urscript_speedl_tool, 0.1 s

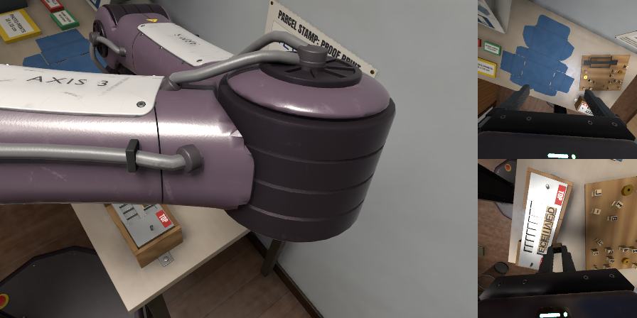R -117 514 348, 0 100 1, 52 -1 85, 15. L -225 239 747, 0 100 0, 82 0 -57, 110. Base. Camera 635, 7 79 61, 100 -8 0

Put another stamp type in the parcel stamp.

speedl(in_tool([-0.095, -0.103, 0.001, 0.04, -0.01, 0.93]), a=5) # right
rq_move(255) # right
speedl(in_tool([-0.004, 0.004, -0.002, 0.00, 0.00, 0.00]), a=5) # left
rq_move(0) # left
set_base([0.000, 0.000, 0.00])
